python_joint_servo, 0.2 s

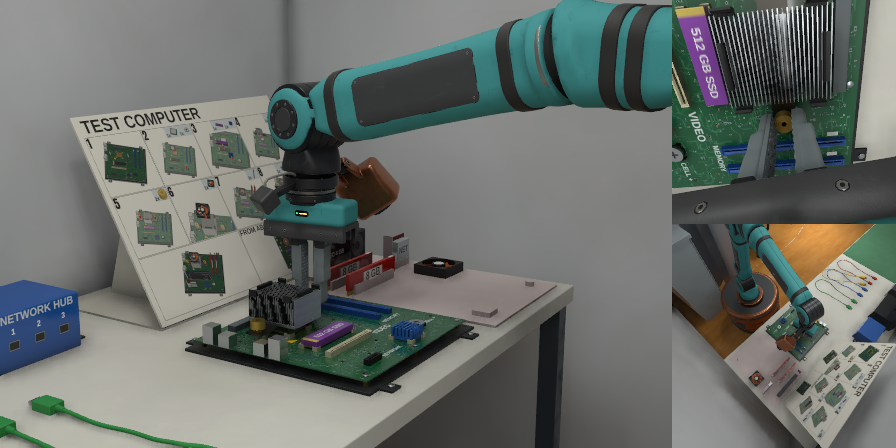R joints -18 14 89 0 77 70, 765 225 46, 0 1 -100, 80 60 0, 16. Camera -272 720 388, 87 -45 -22, -46 -89 -1
arm.servo_j([-0.308, 0.249, 1.546, 0.005, 1.341, 1.228])
arm.gripper.move(0.016)

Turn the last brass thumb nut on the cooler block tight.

arm.servo_j([-0.308, 0.249, 1.545, -0.001, 1.342, 1.771])
arm.gripper.move(0.000)
